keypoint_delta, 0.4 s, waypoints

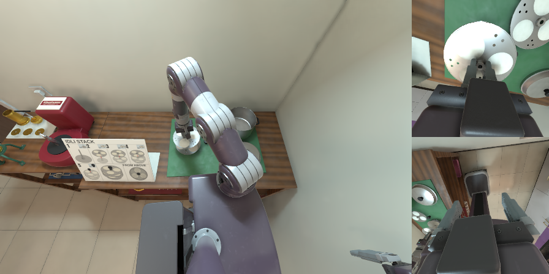R 403 481 -128, 0 100 0, 9 0 -100, 94. L -117 766 445, 0 100 1, 99 0 15, 20. Base. Head 85 60. Camera 915, 0 87 49, 100 0 0

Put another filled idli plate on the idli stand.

R500500500500500500500500500 L500518500481500496521500503 B500500500
